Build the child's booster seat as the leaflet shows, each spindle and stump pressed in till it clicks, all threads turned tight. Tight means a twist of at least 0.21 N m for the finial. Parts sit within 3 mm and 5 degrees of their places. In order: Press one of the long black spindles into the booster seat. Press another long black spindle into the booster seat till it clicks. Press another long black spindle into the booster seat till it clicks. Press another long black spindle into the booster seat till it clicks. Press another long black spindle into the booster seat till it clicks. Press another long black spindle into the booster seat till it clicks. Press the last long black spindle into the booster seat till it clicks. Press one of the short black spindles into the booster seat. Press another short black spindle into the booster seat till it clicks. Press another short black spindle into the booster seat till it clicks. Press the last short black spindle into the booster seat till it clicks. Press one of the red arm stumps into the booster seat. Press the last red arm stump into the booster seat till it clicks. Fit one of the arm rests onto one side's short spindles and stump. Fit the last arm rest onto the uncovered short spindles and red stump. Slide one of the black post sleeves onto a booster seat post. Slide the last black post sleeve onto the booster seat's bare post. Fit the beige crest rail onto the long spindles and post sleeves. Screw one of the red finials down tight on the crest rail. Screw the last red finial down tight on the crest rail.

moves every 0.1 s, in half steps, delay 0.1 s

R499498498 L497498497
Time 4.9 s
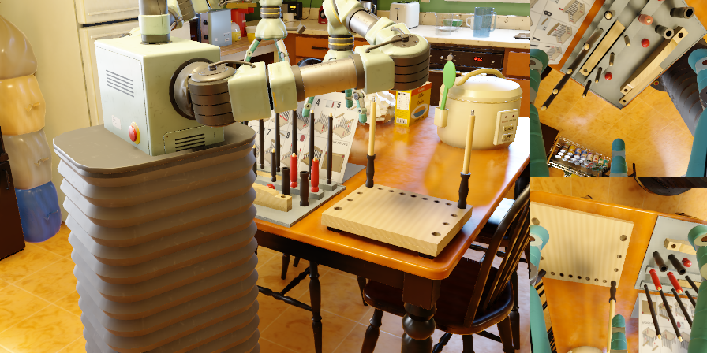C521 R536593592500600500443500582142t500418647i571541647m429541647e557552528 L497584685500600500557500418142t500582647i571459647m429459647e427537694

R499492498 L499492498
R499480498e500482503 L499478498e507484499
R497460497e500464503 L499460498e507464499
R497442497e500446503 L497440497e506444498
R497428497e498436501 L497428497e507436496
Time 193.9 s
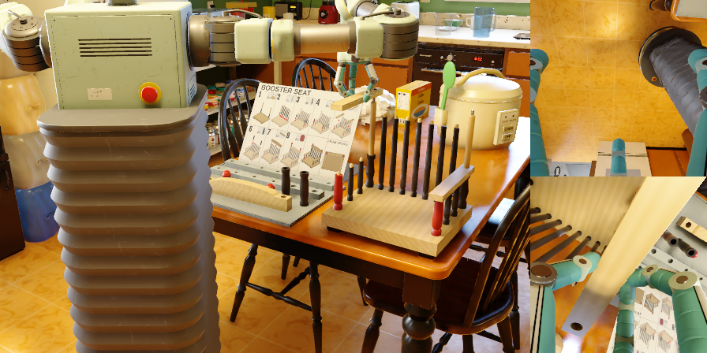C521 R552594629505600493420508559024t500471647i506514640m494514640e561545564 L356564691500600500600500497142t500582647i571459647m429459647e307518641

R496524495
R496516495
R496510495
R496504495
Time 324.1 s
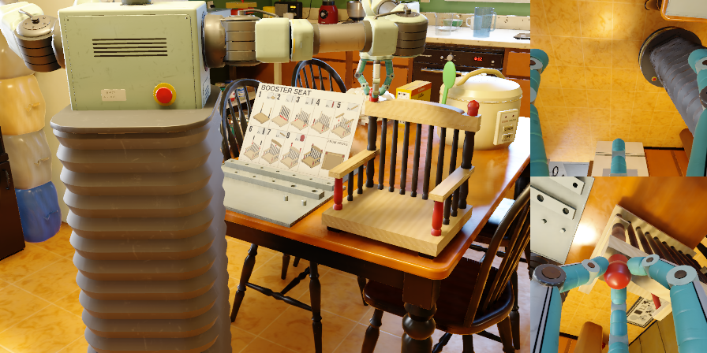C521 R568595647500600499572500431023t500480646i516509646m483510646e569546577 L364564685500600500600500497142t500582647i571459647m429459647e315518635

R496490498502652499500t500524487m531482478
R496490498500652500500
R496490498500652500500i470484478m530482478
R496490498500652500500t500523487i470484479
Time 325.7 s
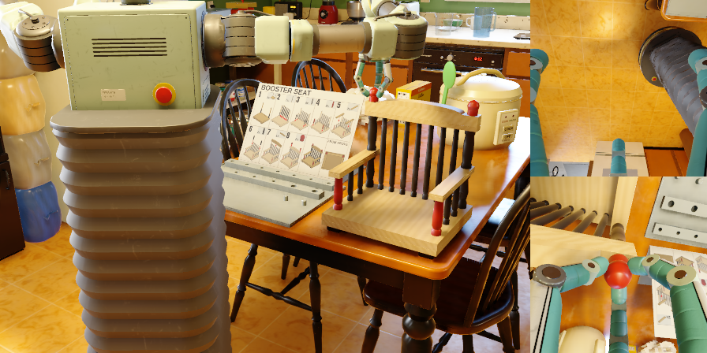C521 R568595648499600500452500588023t500480646i516510646m483510646e569547577 L364564685500600500600500497142t500582647i571459647m429459647e315518635

R499490498499630498500t500499500i501500500m500501500
R497490497500546500500t500498500i501501500m498501500
R497492497500454500500t500498499i502502499m497501499
R497496497500384500500t500497499i503503499m495502499
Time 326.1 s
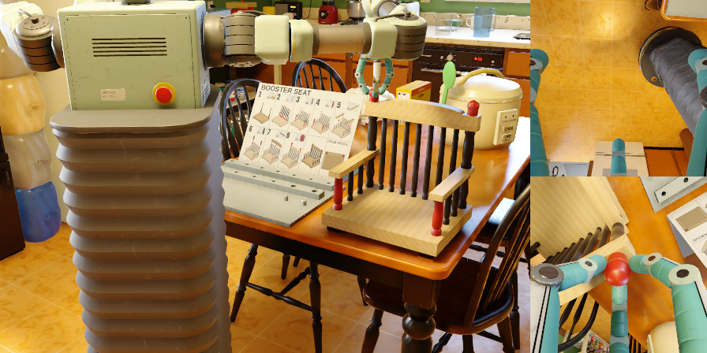C521 R568594648499600500502500600029t500477646i519511646m481511646e569547578 L364564685500600500600500497142t500582647i571459647m429459647e315517635

R497500497500356500500t500495500i505503500m495503500
R497500497500350500500t500497501
R497498497500348500500t500498501
R497496497502348499500
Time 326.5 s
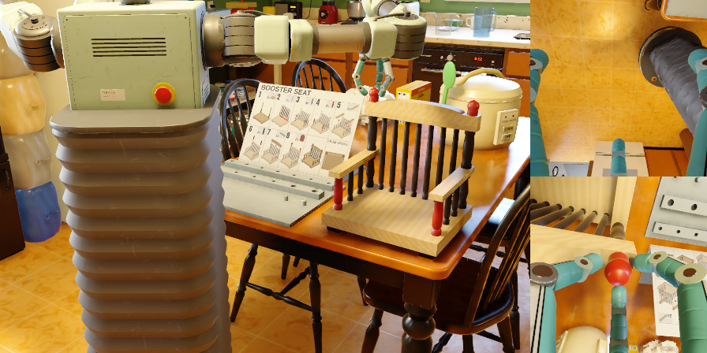C521 R568594648499600500436500577038t500473646i523513646m477514646e569547578 L364564685500600500600500497142t500582647i571459647m429459647e315517635

R497496497502348499500
R496498495500348500500m499500501
R497498497499348498500
R497496497500348500500
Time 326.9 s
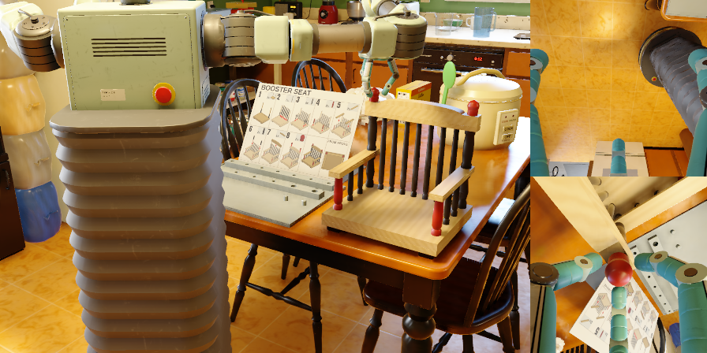C521 R568594647500600500400500501039t500472647i523514646m476514647e569547578 L364564685500600500600500497142t500582647i571459647m429459647e315517635

R499496498502348499500
R497496497500348500500
R497496497500348500500
R497496497500350500500
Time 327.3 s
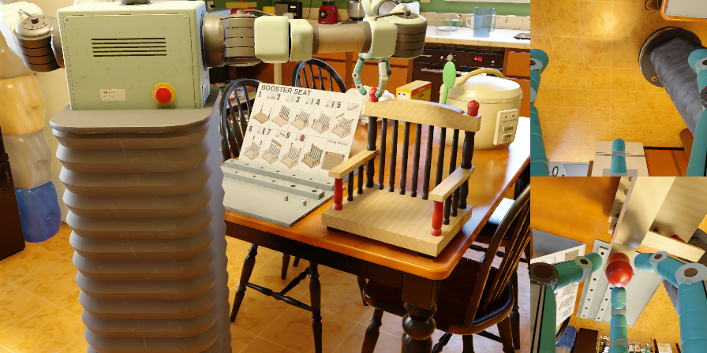C521 R568594648500600500434500425039t500472647i523514646m476514647e569547578 L364564685500600500600500497142t500582647i571459647m429459647e315517635

R497498497500350500500
R499498498502348499500
R499496498502348499500
R499496498500348500500
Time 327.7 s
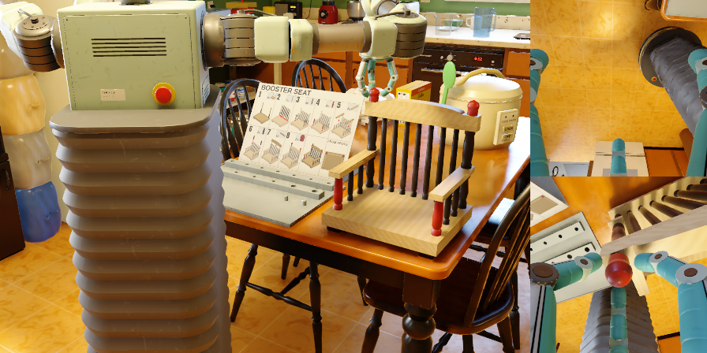C521 R568594648500600500514500401039t500472647i523514646m476514647e569547578 L364564685500600500600500497142t500582647i571459647m429459647e315517635

R497496497500348500500
R497498497500348500500
R497496497500348500500
R497496497500348500500
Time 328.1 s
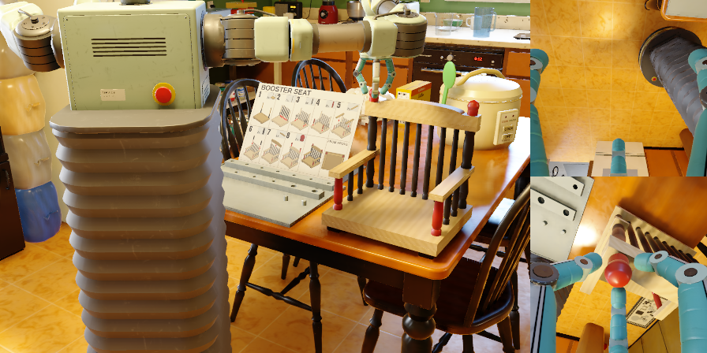C521 R568594648500600500585500447039t500472647i523514646m476514647e569546577 L364564685500600500600500497142t500582647i571459647m429459647e315517635

R497496497500348500500t500505500i496498501m505497500
R497498497500348500500t500510500i492495501
R497498497500360500500t500505500i496498500m505497500
R497496497500402500500t500506500i495497500m505497500
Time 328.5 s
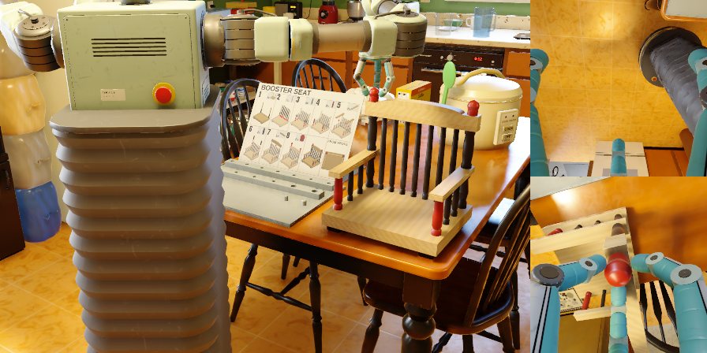C521 R568594648500600500596500529029t500478647i519511647m479512647e569546577 L364564685500600500600500497142t500582647i571459647m429459647e315517635

R499496498500448500500t500503499i497498499m502499499
Rt500512495i486491493m513493493
Rt500519490i476485485m523488486
Rt500520490i476485485m523487486
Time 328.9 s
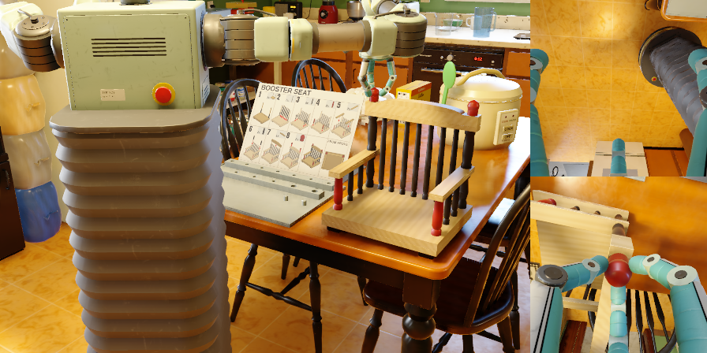C521 R568594648500600500581500559025t500480647i517510647m482510646e569546577 L364564685500600500600500497142t500582647i571459647m429459647e315517635

Ri478486486m522488488
R497496497500526500500t500518491
R497496497500568500500m521489488
R497496497500606500500
R497496497499628498500
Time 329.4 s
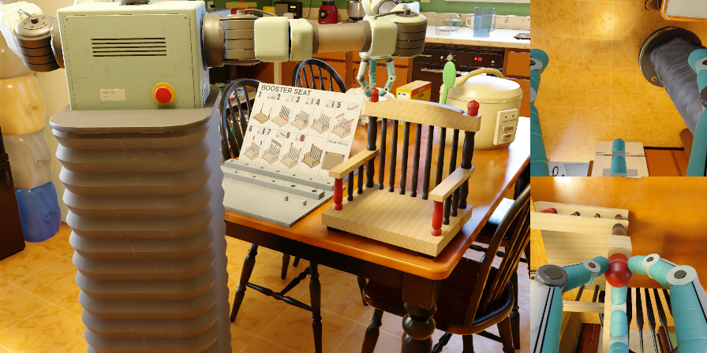C521 R568594648500600500591500541024t500480647i517510647m483510646e569546577 L364564685500600500600500497142t500582647i571459647m429459647e315517635

R497496497499634498500
R497496497500634500500m520488488
R497496497502634499500
R497496497502634499500
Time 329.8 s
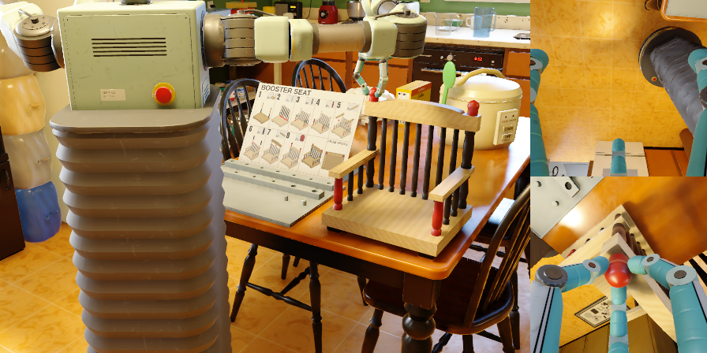C521 R568594648500600500595500468024t500480647i517510647m483510646e569547578 L364564685500600500600500497142t500582647i571459647m429459647e315517635

R497496497502636499500
R497496497500636500500
R497496497500636500500
R497496497500634500500
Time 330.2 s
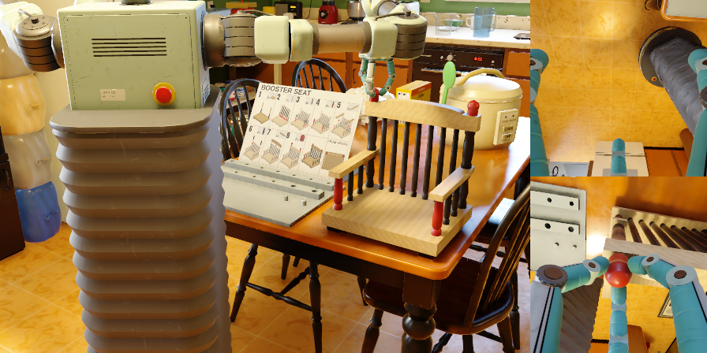C521 R568594647500600500546500411024t500480647i517510647m483510646e569547577 L364564685500600500600500497142t500582647i571459647m429459647e315517635

R497496497500630500500t500527484i469481476m530482478
R497496497500620500500t500529482i466479472m533480475
R497496500500612500500i465479471m533480474
R496496498500608500500t500529482
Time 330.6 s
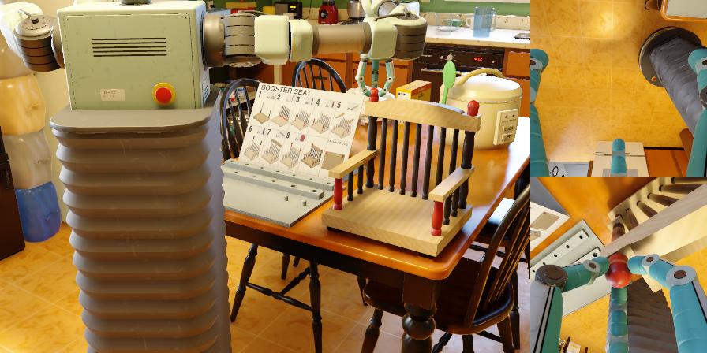C521 R568594647500600500476500403023t500481646i517509646m483511646e569547578 L364564685500600500600500497142t500582647i571459647m429459647e315517635

R497496497500606500500
R497496497500606500500
R497496497500592500500
R497496497500572500500
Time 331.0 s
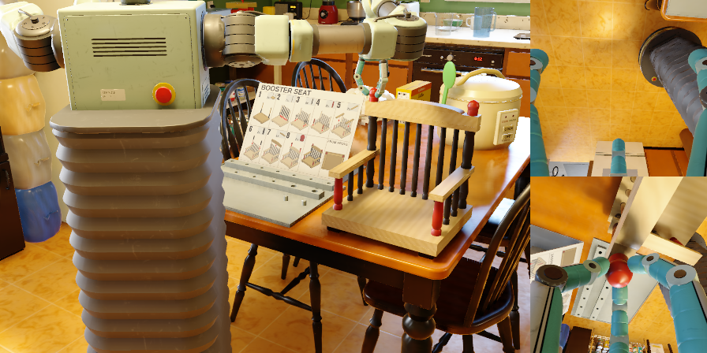C521 R568594647499600500425499434023t500481646i518509646m484511646e569548578 L364564685500600500600500497142t500582647i571459647m429459647e315517635

R497496497500552500500i464480471m531478474
R497496497500540500500
R497496497500492500500
Ri463481471m530477475
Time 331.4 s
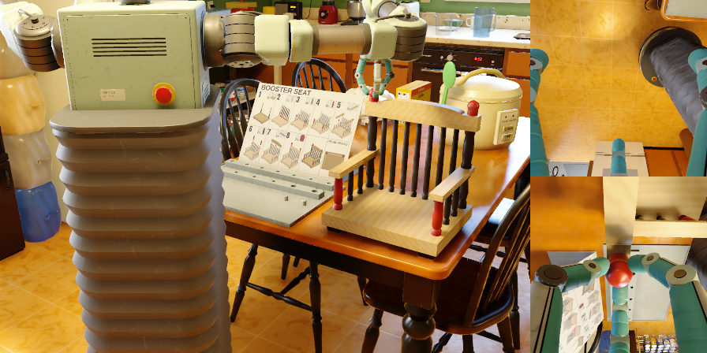C521 R568595648499600500409499459023t500481646i518509646m484511646e569548578 L364564685500600500600500497142t500582647i571459647m429459647e315517635

hold
hold
hold
R497498500502512499500
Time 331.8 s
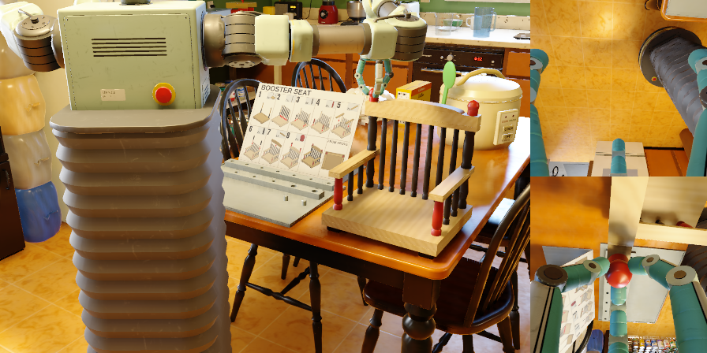C521 R568594647499600500414499450023t500481646i516510646m483510646e569548578 L364564685500600500600500497142t500582647i571459647m429459647e315517635

R496500501500526497500
R496500501500538497500
R497500500500542497500
R497498500500542500500
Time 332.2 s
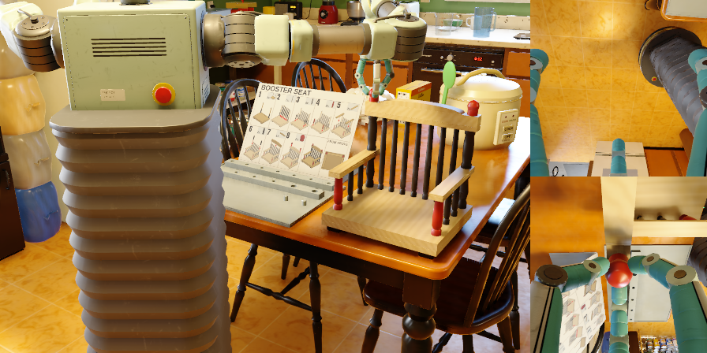C521 R568595647500600500408500462023t500481646i517509646m484511646e569548578 L364564685500600500600500497142t500582647i571459647m429459647e315517635

R497498500500542500500
R497498500500544500500
R497498500500542500500
R497498500500534500500
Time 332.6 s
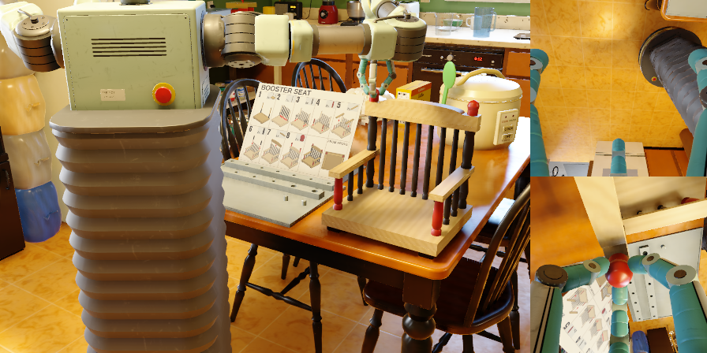C521 R568595647500600500401500488023t500481646i517509646m484511646e569549578 L364564685500600500600500497142t500582647i571459647m429459647e315517635

R497498500500526500500
R497498500500520500500
R497498500502516499500
R497498500502516499500m529476476
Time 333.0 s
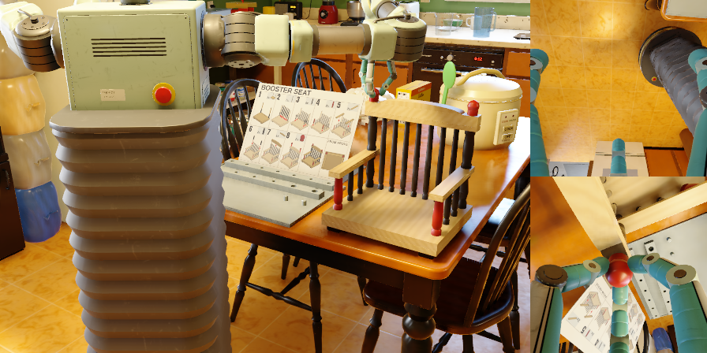C521 R568595648500600500400500500023t500481646i518509647m484511645e569549578 L364564685500600500600500497142t500582647i571459647m429459647e315517635

R497498500500514500500
R497498500500516500500
R497498500500516500500
R497498500500516500500
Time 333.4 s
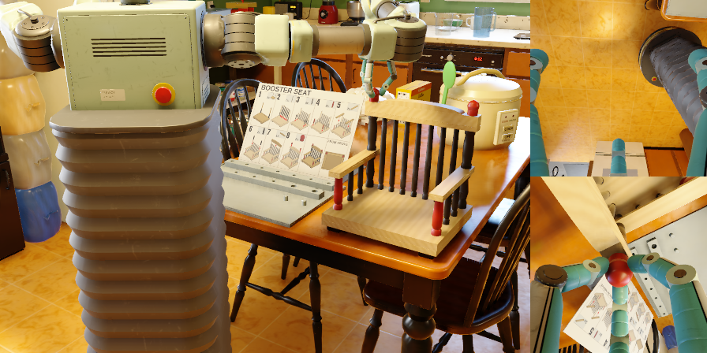C521 R568595648500600500400500507023t500481646i518508647m485511645e569549578 L364564685500600500600500497142t500582647i571459647m429459647e315517635

R499498498500514500500
R499498498500514500500
R497498500500516500500t501529482i462482471m528475476
R497498500500524500500
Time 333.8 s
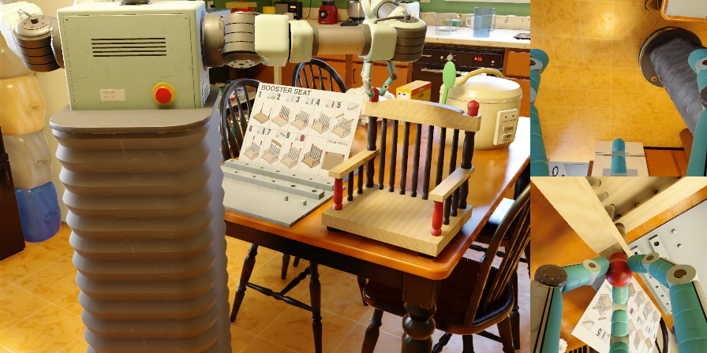C521 R568595648500600500401500515023t500481646i518508646m485511645e569549578 L364564685500600500600500497142t500582647i571459647m429459647e315517635

R497498500500534500500
R499498498502540499500
R499498498502542499500
R499498498500530500500
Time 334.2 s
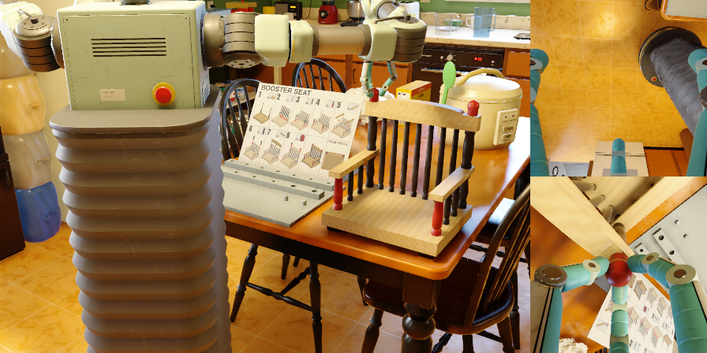C521 R568595648500600500405500532023t500480646i518508646m484511645e569549578 L364564685500600500600500497142t500582647i571459647m429459647e315517635

R499498498500518500500
Rt501530482i462483471m527475476
hold
hold
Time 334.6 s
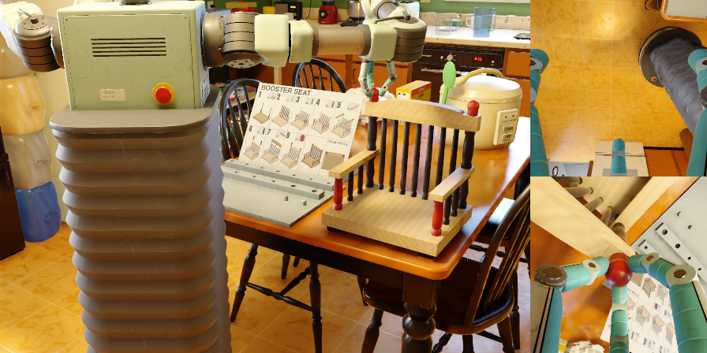C521 R568595648500600500409500541023t500480646i518509646m484510645e569549578 L364564685500600500600500497142t500582647i571459647m429459647e315517635

R497498500500516500500
R497498500500528500500
R497498500500540500500t501530482i462483470m527474476
R497498500500542500500t501530481
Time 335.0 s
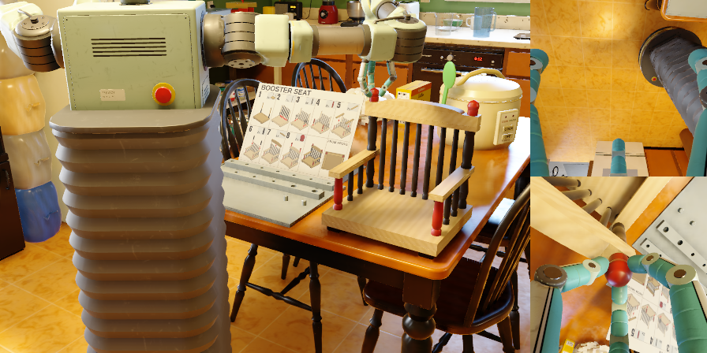C521 R568595648500600500414500551023t500480646i518509646m484510645e569549578 L364564685500600500600500497142t500582647i571459647m429459647e315517635

R499498498500544500500t501530481
R499498498500542500500t501530481m526474476
R499498498500532500500t501530481
Rt501530481i462484470
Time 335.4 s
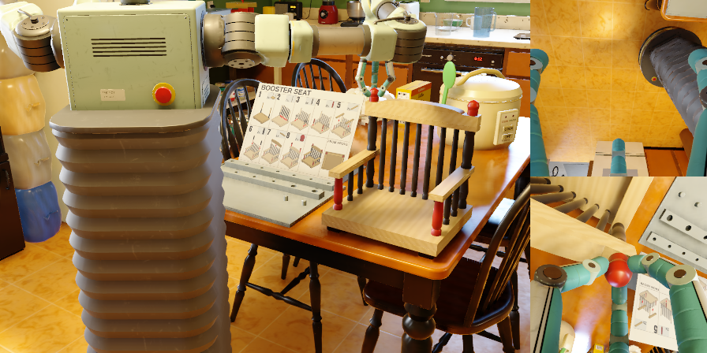C521 R568595648500600500427500568023t500480646i518508646m484510645e569549578 L364564685500600500600500497142t500582647i571459647m429459647e315517635

Rt501530481
Rt501530481m526473476
R497498497500500500500t501530481
Rt501530481
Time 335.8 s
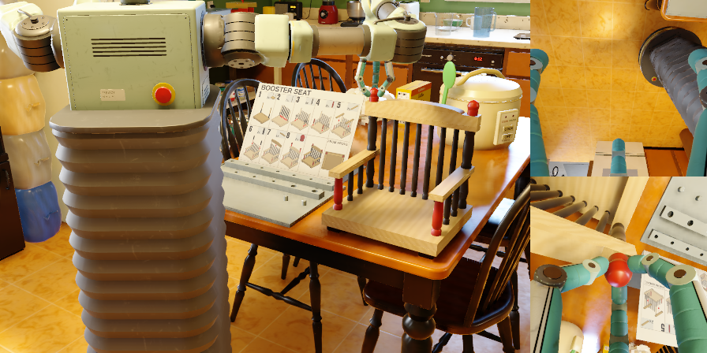C521 R568595648500600500429500570023t500480646i517508646m484510645e569549578 L364564685500600500600500497142t500582647i571459647m429459647e315517635

Rt502530481
Rt502530481
Rt502530481
Rt501523487i470486480m524481483
R499496498t500508497i488495495m508492496
Rt500499500i501500500m499500500
Rt500498500i501501500m498501500
Rt500497500i502502500m497501500
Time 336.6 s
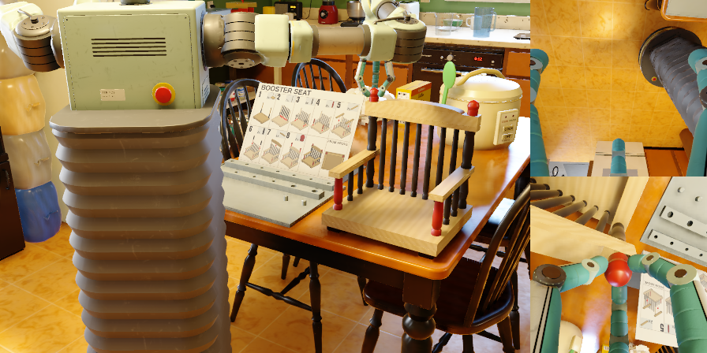C521 R568594648500600500428500570027t500478647i520509647m483511646e569549578 L364564685500600500600500497142t500582647i571459647m429459647e315517635

Rt500497500i502502500m496501500
Rt500493500i507506499m493503500
Ri506505499
Ri504503500
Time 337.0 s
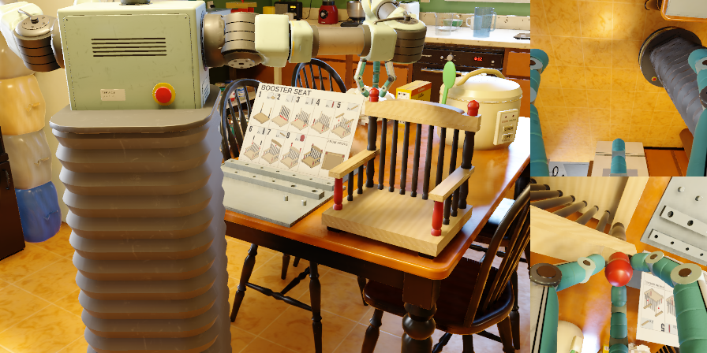C521 R568595648500600500429500570038t500472647i524513646m478513646e569549578 L364564685500600500600500497142t500582647i571459647m429459647e315517635

Rt500499500
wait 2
R497492497m499500501
R497472497
R497446497
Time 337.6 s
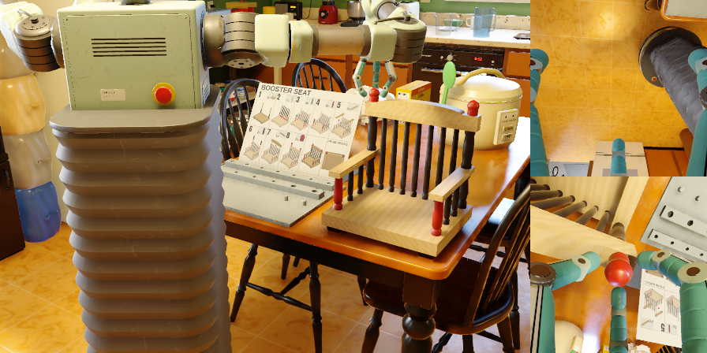C521 R568594648500600500429500570044t500470647i526515647m474515647e569549578 L364564685500600500600500497142t500582647i571459647m429459647e315517635

R493412488
R483392477
R464396452
R446416430
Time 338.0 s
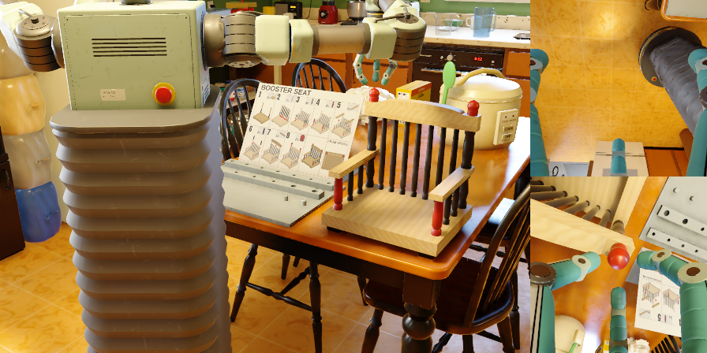C521 R567583647500600500429500570044t500470647i526515647m474515647e569547580 L364564685500600500600500497142t500582647i571459647m429459647e315517635

R444446424
R452470433
R468488456
hold
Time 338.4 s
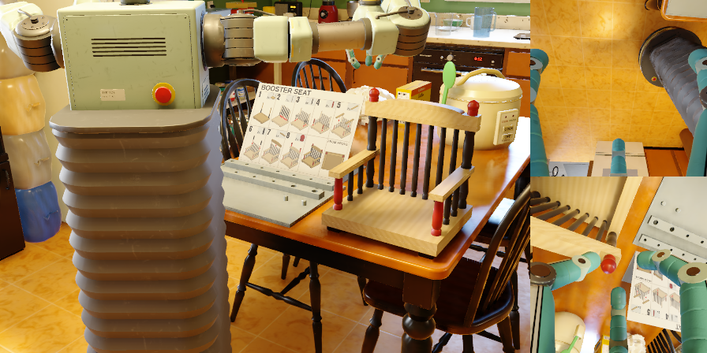C521 R559572635500600500429500570044t500470647i526515647m474515647e570543571 L364564685500600500600500497142t500582647i571459647m429459647e315517635

hold
hold
hold
hold
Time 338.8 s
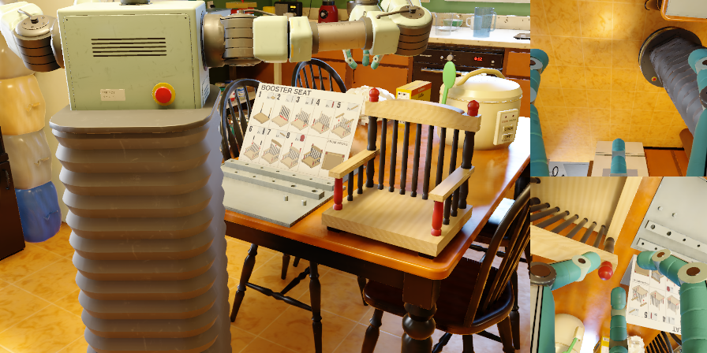C521 R558572634500600500429500570044t500470647i526515647m474515647e570543571 L364564686500600500600500497142t500582647i571459647m429459647e315517635

hold
hold
R499500496
hold
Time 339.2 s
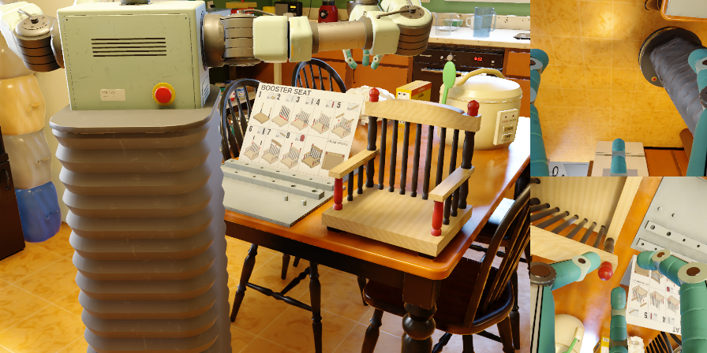C521 R558572633500600500429500570044t500470647i526515647m474515647e570543571 L364564685500600500600500497142t500582647i571459647m429459647e315517635

hold
hold
hold
hold
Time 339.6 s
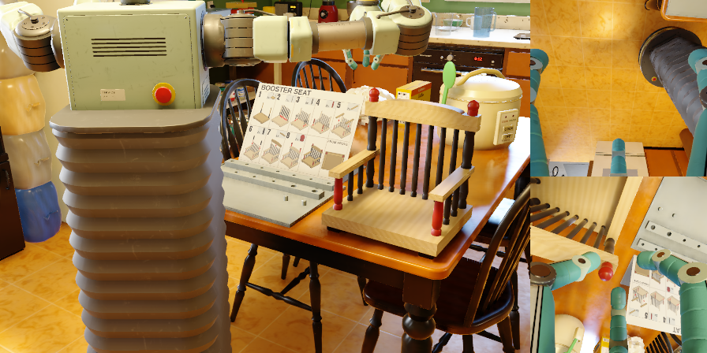C521 R558572633500600500429500570044t500470647i526515647m474515647e570543571 L364564685500600500600500497142t500582647i571459647m429459647e315517635

hold
hold
hold
hold
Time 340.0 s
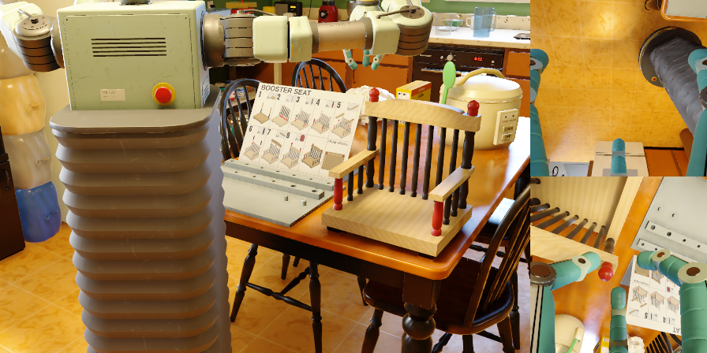C521 R558572633500600500429500570044t500470647i526515647m474515647e570543571 L364564685500600500600500497142t500582647i571459647m429459647e315517635

hold
hold
hold
hold
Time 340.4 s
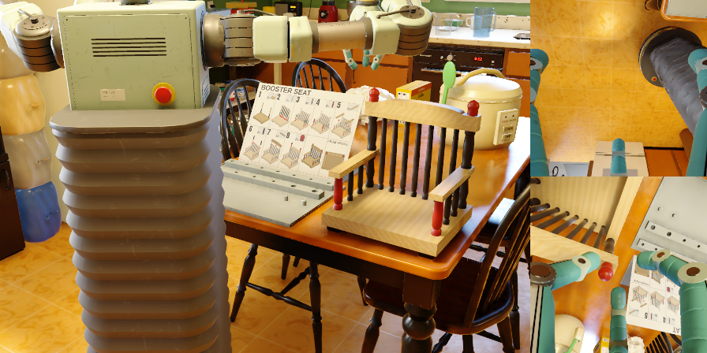C521 R558572633500600500429500570044t500470647i526515647m474515647e570543571 L364564685500600500600500497142t500582647i571459647m429459647e315517635

done
